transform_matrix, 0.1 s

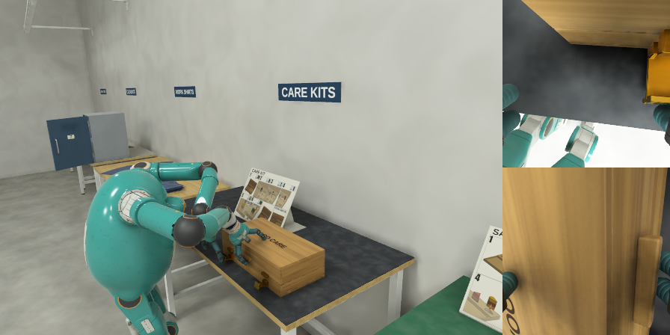R 442 -237 96, 55 18 -81, -78 -24 -58, 110, tips 0 -65 145, 12 63 147, -12 62 147. L 298 -84 36, 21 23 -95, 33 -93 -15, 109, tips 0 64 145, 12 -62 147, -12 -62 146. Base. Camera 91 -1499 775, 26 93 -24, 96 -28 -4
right matrix: 0.301 -0.777 0.553 0.442 -0.953 -0.244 0.177 -0.237 -0.003 -0.580 -0.814 0.096; gripper: 0.110; thumb: 0.000 -0.065 0.145; index: 0.012 0.063 0.147; middle: -0.012 0.062 0.147
left matrix: 0.921 0.327 0.213 0.298 0.278 -0.933 0.229 -0.084 0.274 -0.152 -0.950 0.036; gripper: 0.109; thumb: 0.000 0.064 0.145; index: 0.012 -0.062 0.147; middle: -0.012 -0.062 0.146
base: 0.000 0.000 0.000

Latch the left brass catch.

right matrix: 0.300 -0.788 0.538 0.440 -0.954 -0.247 0.171 -0.238 -0.002 -0.564 -0.826 0.092; gripper: 0.095; thumb: 0.000 -0.055 0.147; index: 0.012 0.062 0.146
left matrix: 0.917 0.335 0.218 0.310 0.284 -0.930 0.233 -0.080 0.281 -0.152 -0.948 0.056; middle: -0.012 -0.062 0.147
